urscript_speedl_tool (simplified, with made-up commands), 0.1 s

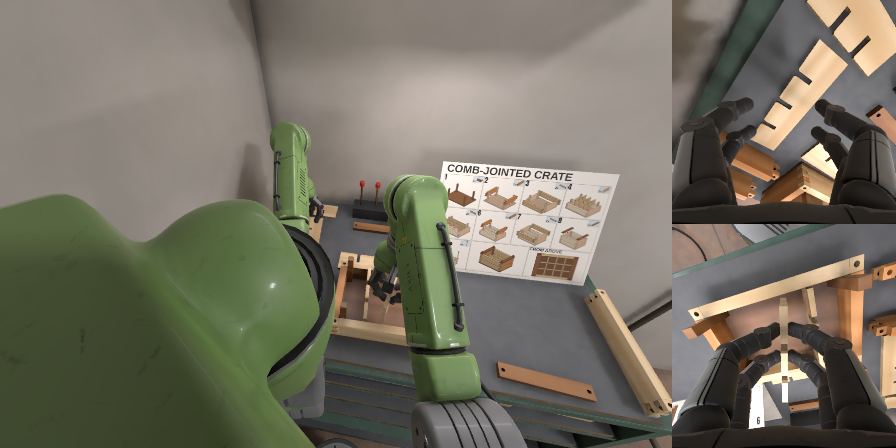R 120 514 320, 0 100 -1, -91 0 40, 2, tips 18 -9 146, 18 9 146, -18 9 147, -18 -9 146. L -105 548 583, 0 100 0, 88 0 47, 68, tips 18 42 146, 18 -42 146, -18 -42 147, -18 42 147. Base. Head 56 44. Camera 649, 0 70 72, 100 0 0

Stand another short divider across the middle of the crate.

right: speedl(in_tool([0.002, -0.008, 0.075, 0.04, 0.00, -0.09]), a=5)
right: rq_move(255)
right: set_thumb([0.000, 0.000, 0.000])
right: set_index([0.000, 0.000, 0.000])
right: set_middle([0.000, 0.000, 0.000])
right: set_ring([0.000, 0.000, 0.000])
left: speedl(in_tool([0.000, 0.000, 0.000, 0.00, 0.00, 0.00]), a=5)
left: rq_move(118)
left: set_thumb([0.000, 0.000, 0.000])
left: set_index([0.000, 0.000, 0.000])
left: set_middle([0.000, 0.000, 0.000])
left: set_ring([0.000, 0.000, 0.000])
set_base([0.000, 0.000, 0.00])
set_head([0.00, 0.00])
